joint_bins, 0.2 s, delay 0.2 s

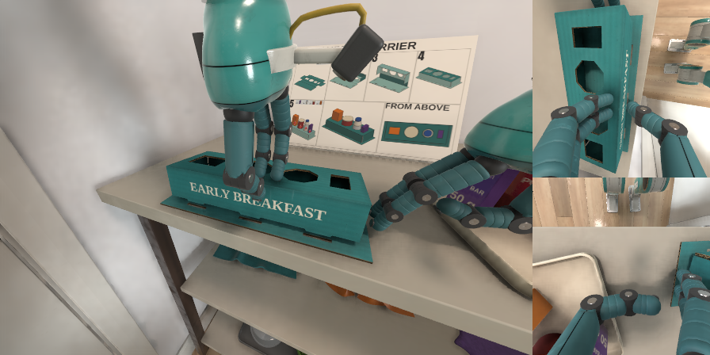R joints 95 63 -80 125 84 -74 -7, 393 -122 19, 1 10 -100, 0 100 10, 37, tips 0 28 105, 12 82 143, -12 82 143. L joints 145 48 -123 138 -97 49 -67, 355 95 73, 21 2 -98, -98 1 -21, 18, tips 0 16 146, 12 -19 145, -12 -19 146. Torso joints 428. Base. Head 20 28. Camera 188 31 170, 83 30 -47, 34 -94 0

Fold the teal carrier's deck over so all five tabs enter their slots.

128 128 128 128 128 128 128 73 128 128 128 128 128 128 128 128 128 128 128 128 128 128 128 128 37 128 128 128 128 128 128 128 130 127 128 128 128 128 128 128
